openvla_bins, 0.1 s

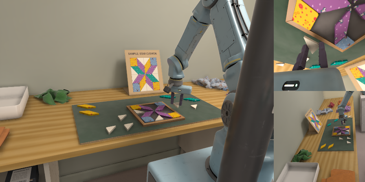R 181 53 934, -4 95 31, -93 -15 34, 29. Base. Camera 405, 4 -95 -32

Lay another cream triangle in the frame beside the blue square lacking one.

108 124 136 128 128 128 98 128 128 128
